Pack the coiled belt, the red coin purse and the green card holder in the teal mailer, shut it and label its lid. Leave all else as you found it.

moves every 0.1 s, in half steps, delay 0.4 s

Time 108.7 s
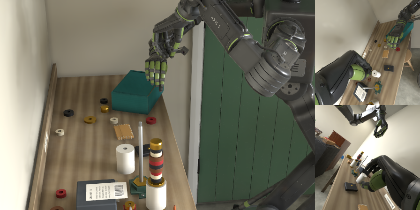C527 R504690658500573432499432427040t515519625i521574626m504574626r487575621l473577609e550648760 L509638604500600500582500443000t515459624i521449626m504450625r487449621l473447609e568626536

hold
B503506500
B508516500
B513527500
B518537501
B523545501
B526551501
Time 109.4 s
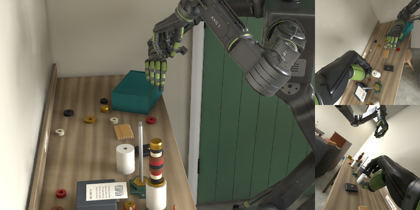C527 R503690657500573432500432427040t515519625i521574626m504574626r487575621l473577609e548648757 L509637604499600500582500443000t515459624i521449626m504450625r487449621l473447609e566626533

B527555500
B527556500
B527554501
B525550501
B522544501
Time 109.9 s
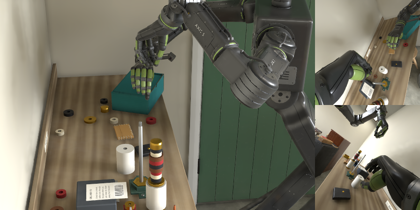C527 R486690633500573432500432427040t515519625i521574626m504574626r487575621l473577609e532648735 L491638580500600500582500443000t515459624i521449626m504450625r487449621l473447609e550626511

B517535500
B513526500
B508515500
hold
hold
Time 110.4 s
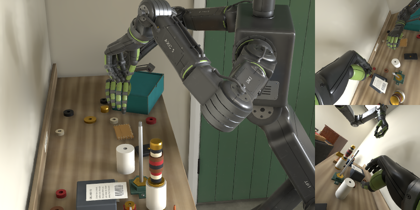C527 R469690610501573432500432427040t515519625i521574626m504574626r487575621l473577609e516648713 L475638556500600501582500443000t515459624i521449626m504450625r487449621l473447609e534625489

hold
hold
hold
hold
hold
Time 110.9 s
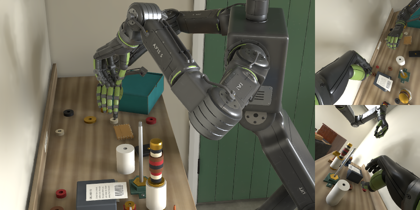C527 R467690608500573432500432427040t515519625i521574626m504574626r487575621l473577609e513648710 L473637554499600500582500443000t515459624i521449626m504450625r487449621l473447609e531625485

hold
hold
R505500490
R505502473 L503498500
R508506452
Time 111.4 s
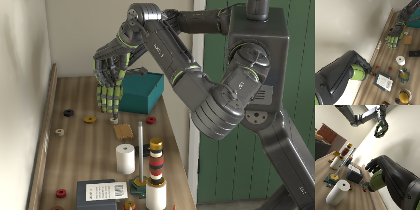C527 R467690606501573432500432427040t515519625i521574626m504574626r487575621l473577609e513648709 L472638553500600500582500443000t515459624i521449626m504450625r487449621l473447609e532626485

R511508435
R513512423
R515514416
R515516413
R515518416
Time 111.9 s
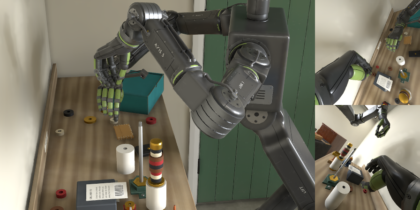C527 R468691599501573432500432427040t515519625i521574626m504574626r487575621l473577609e510650703 L473638553500600500582500443000t515459624i521449626m504450625r487449621l473447609e532626485

R516522420
R516524428
R516534431
R516540434
R515542443
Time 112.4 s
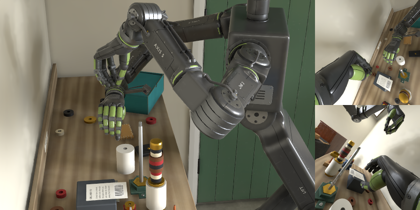C527 R471696576501573432500432427040t515519625i521574626m504574626r487575621l473577609e505656686 L473638553500600500582500443000t515459624i521449626m504450625r487449621l473447609e532626485

R513538455e513540450
R510532469e516540461
R506524480e514532471
R505518487e509520478
R503512492e508512482
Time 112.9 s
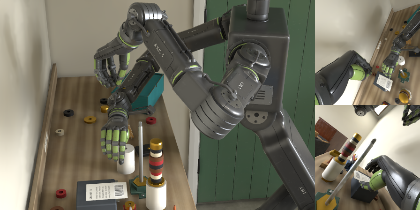C527 R474706559501573432500432427040t515519625i521574626m504574626r487575621l473577609e506666671 L473638553500600500582500443000t515459624i521449626m504450625r487449621l473447609e532625485

R503508494
hold
hold
hold
hold
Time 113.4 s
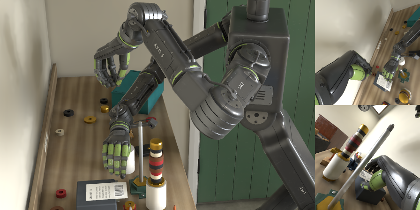C527 R475712554500573432500432427040t515519625i521574626m504574626r487575621l473577609e509671665 L473637553500600500582500443000t515459624i521449626m504450625r487449621l473447609e532625485

hold
hold
R501498504
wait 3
R504502496t500502500i500499500m500499500r500499500l500499500
R506506489
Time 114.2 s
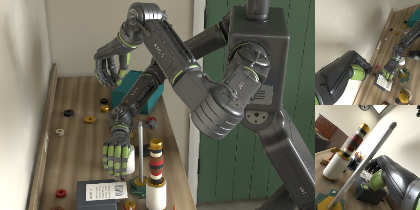C527 R475713554500573432500432427040t515519625i521574626m504574626r487575621l473577609e509671666 L473638553500600500582500443000t515459624i521449626m504450625r487449621l473447609e532625485

R508508485
R505508482
R505506479
R502502479
R502498479
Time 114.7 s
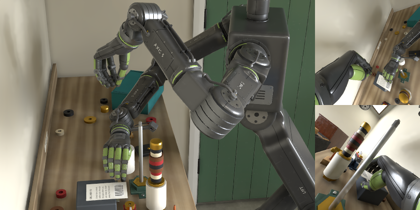C527 R476714552500573432500432427038t515520625i521573626m504573626r487574621l473576609e509672663 L473638553500600500582500443000t515459624i521449626m504450625r487449621l473447609e532625485

R502498479
R504498483
R503498489
hold
hold
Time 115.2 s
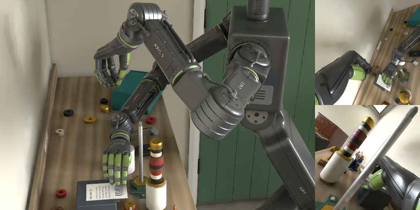C527 R476715545500573432500432427037t515521625i521573626m504573626r487574621l473576609e510673656 L473638553500600500582500443000t515459624i521449626m504450625r487449621l473447609e532625485

Rt500506500i500494500m500494500r500495500l500494500
hold
Rt500506500i500493500m500494500r500495500
Rt500506500i500493500m500494500r500495500l500495500
Rt500506500i500493500m500494500r500495500l500495500
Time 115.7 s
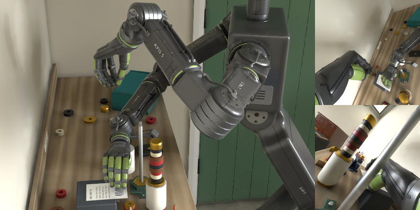C527 R476715544500573432500432427036t515521625i521572626m504572626r487573621l472575609e511673654 L473638553500600500582500443000t515459624i521449626m504450625r487449621l473447609e531625485

Rt500505500i500493500m500494500r500495500l500495500
Rt500506499i500493499m500494499r500495500l500495500
Rt499506499i500493499m500494499r500495500l500495500
Ri500494500m500494500r500495500l500495500
Rt500504500i500495500m500495500r500495500l500495500
